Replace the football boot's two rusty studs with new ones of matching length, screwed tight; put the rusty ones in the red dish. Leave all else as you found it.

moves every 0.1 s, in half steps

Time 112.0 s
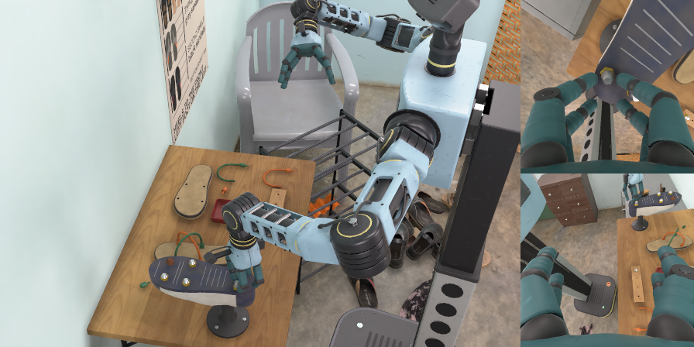C542 R528731603499551414403519513112t519434631i519566631m481566631r481434631e597733666 L488789480500600500459500591022t518519631i519481631m481480631r481520631e542706433

hold
hold
hold
Lt500496500i500506500m500505500r500495500
hold
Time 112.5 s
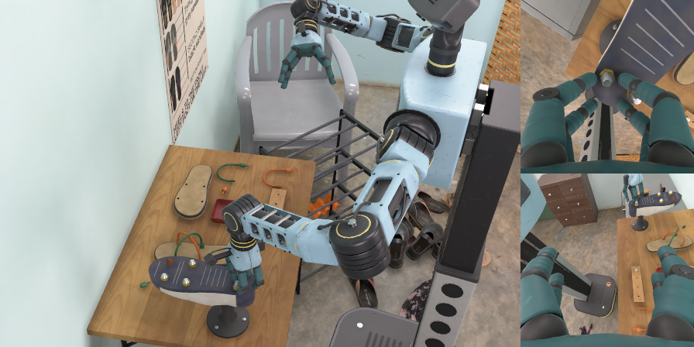C542 R528731603499551414403519512112t519434631i519566631m481566631r481434631e597733666 L488790480500600500459500591022t518519631i519481631m481481631r481519631e542706433

Lt500496500m500505500r500495500
Lt500496500i500501500m500505500r500495500
Lt500496500m500505500r500495500
Lt500501500m500505500r500495500
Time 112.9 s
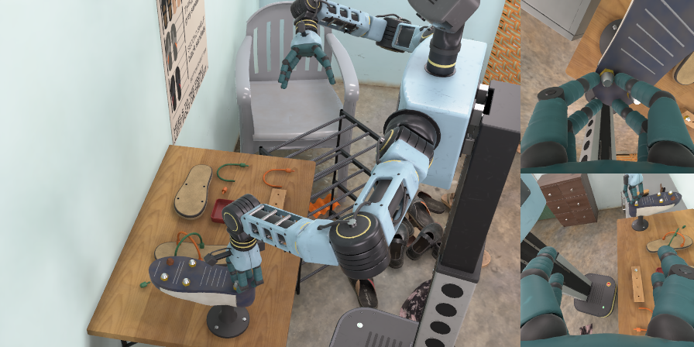C542 R528731603499551414403519512112t519434631i519566631m481566631r481434631e597733666 L488790480500600500459500591015t518515631i519484632m481487631r481513631e542706433

Lt500501500m500505500r500495500
Lm500505500r500495500
Lm500505500r500495500
Lt500499500i500502499
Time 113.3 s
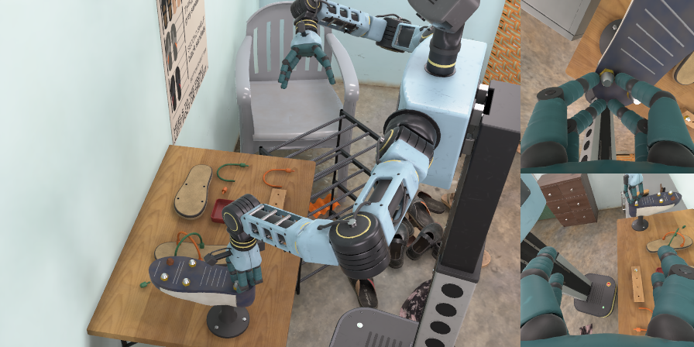C542 R528731603499551414403519512112t519434631i519566631m481566631r481434631e597733666 L488790480500600500459500591017t518516631i519484632m481492631r481508631e542706433

L502500501t500488495i500520491m500516491r500483491
L502502501t500477488i500535479m500531478r500469478
L502504501t500470481i500543467m500539465r500461464
Lt500474485i500540471m500536470r500464469
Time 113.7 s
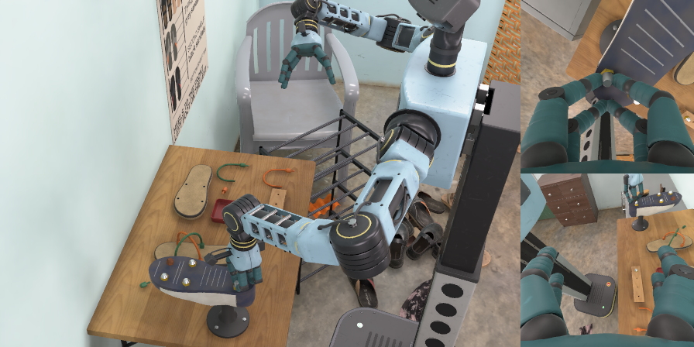C542 R528731603499551414403519512112t519434631i519566631m481566631r481434631e597733666 L488790480500600500459500591008t518512629i519488630m481495630r481505630e542706433

L503506499500508500500t500479489i500534478m500532475r500468475
L504506493500548500500t500480490i500532480m500530477r500470477
L505506485500594500500
L503506478501630498500t500484493i500528484m500526482r500474482
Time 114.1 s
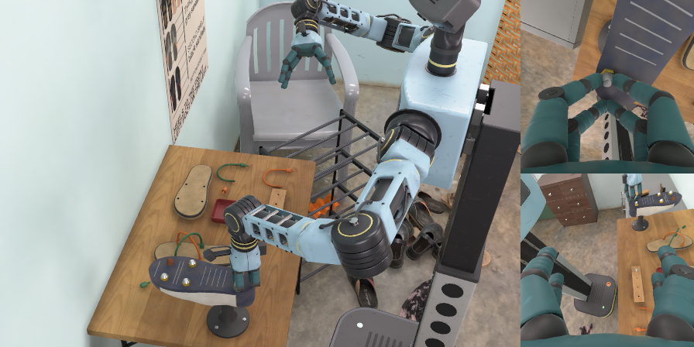C542 R528731603499551414403519512112t519434631i519566631m481566631r481434631e597733666 L489790479499600499487500599008t518512629i519488630m481495630r481505630e543706433

L499506477501646498500t500488495i500522489m500521487r500479487
L495506477501652498500t500489496i500520491m500518489r500482489
L490506478501654498500t500493498i500514495m500512493r500487493
L485506480501656498500t500497500i500507498m500506497r500493497
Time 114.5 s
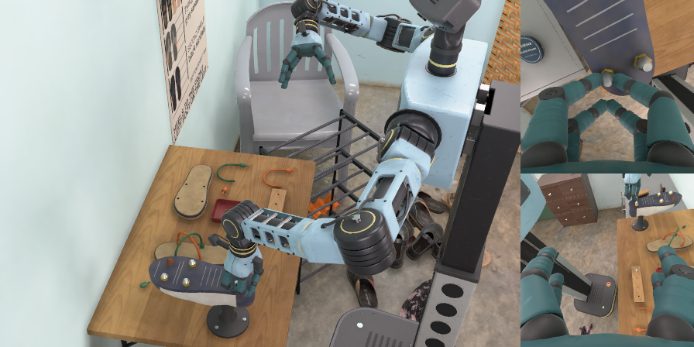C542 R528731603499551414403519512112t519434631i519566631m481566631r481434631e597733666 L488790475499600500565500576009t519513629i519488630m481494630r481505630e543703433

L484506486500648500500t500498500i500506498m500505497r500495497
L486506491498610499500
Lr500494497
hold
